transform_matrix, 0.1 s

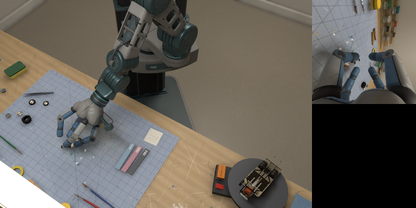R 462 -372 869, 37 -73 -57, -44 -68 58, 44, tips 0 -31 157, 32 0 157, 0 32 158, -31 0 157. Camera 1000 -190 1758, -56 13 -82, 22 97 0
matrix: 0.815 -0.444 0.371 0.462 -0.040 -0.683 -0.730 -0.372 0.578 0.580 -0.574 0.869; gripper: 0.044; thumb: 0.000 -0.031 0.157; index: 0.032 0.000 0.157; middle: 0.000 0.032 0.158; ring: -0.031 0.000 0.157

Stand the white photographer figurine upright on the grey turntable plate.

stay
